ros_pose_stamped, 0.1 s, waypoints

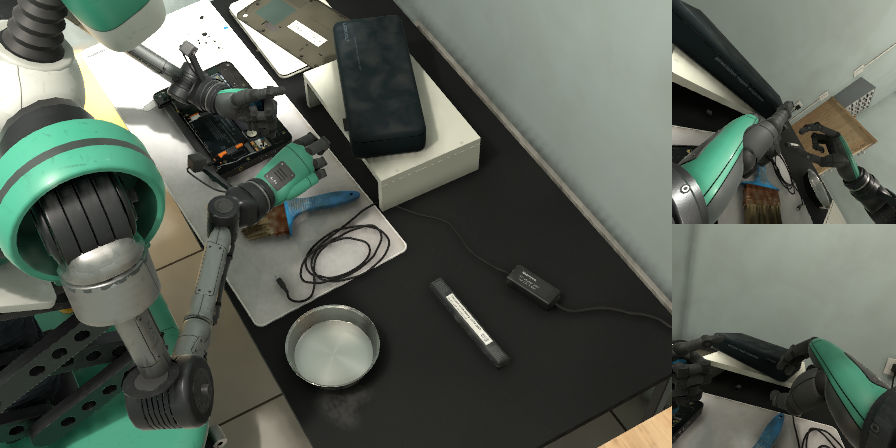R 533 52 146, 57 48 -67, 79 -7 61, 32, tips 15 23 125, 24 70 125, 6 70 125, -10 40 66, -21 39 59. L 500 150 129, -19 -98 3, -98 19 -2, 0, tips 67 -95 80, 23 -42 60, 6 -41 60, -12 -35 47, -29 -43 56. Camera 126 -988 1412, 24 56 -79, 88 -47 -6
right_pose: {position: {x: 0.5332, y: 0.0523, z: 0.1460}, orientation: {x: 0.610, y: 0.680, z: 0.404, w: 0.053}}
right_gripper: {position: 0.0320}
right_thumb: {thumb_x: 0.0146, thumb_y: 0.0231, thumb_z: 0.1246}
right_index: {index_x: 0.0236, index_y: 0.0699, index_z: 0.1252}
right_middle: {middle_x: 0.0059, middle_y: 0.0704, middle_z: 0.1248}
right_ring: {ring_x: -0.0097, ring_y: 0.0405, ring_z: 0.0659}
right_little: {little_x: -0.0214, little_y: 0.0388, little_z: 0.0594}
left_pose: {position: {x: 0.5002, y: 0.1501, z: 0.1293}, orientation: {x: 0.436, y: -0.544, z: 0.461, w: 0.548}}
left_gripper: {position: 0.0000}
left_thumb: {thumb_x: 0.0669, thumb_y: -0.0946, thumb_z: 0.0796}
left_index: {index_x: 0.0227, index_y: -0.0420, index_z: 0.0598}
left_middle: {middle_x: 0.0056, middle_y: -0.0409, middle_z: 0.0603}
left_ring: {ring_x: -0.0118, ring_y: -0.0349, ring_z: 0.0472}
left_little: {little_x: -0.0285, little_y: -0.0427, little_z: 0.0562}

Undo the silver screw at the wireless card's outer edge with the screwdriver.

right_pose: {position: {x: 0.5338, y: 0.0525, z: 0.1452}, orientation: {x: 0.610, y: 0.680, z: 0.405, w: 0.051}}
right_gripper: {position: 0.0316}
right_thumb: {thumb_x: 0.0150, thumb_y: 0.0229, thumb_z: 0.1239}
right_index: {index_x: 0.0235, index_y: 0.0695, index_z: 0.1255}
right_little: {little_x: -0.0213, little_y: 0.0389, little_z: 0.0591}
left_pose: {position: {x: 0.5173, y: 0.1488, z: 0.1234}, orientation: {x: 0.501, y: -0.471, z: 0.533, w: 0.493}}
left_thumb: {thumb_x: 0.0650, thumb_y: -0.0957, thumb_z: 0.0795}
left_index: {index_x: 0.0227, index_y: -0.0445, index_z: 0.0559}
left_middle: {middle_x: 0.0052, middle_y: -0.0436, middle_z: 0.0557}
left_ring: {ring_x: -0.0119, ring_y: -0.0371, ring_z: 0.0464}
left_little: {little_x: -0.0287, little_y: -0.0439, little_z: 0.0547}
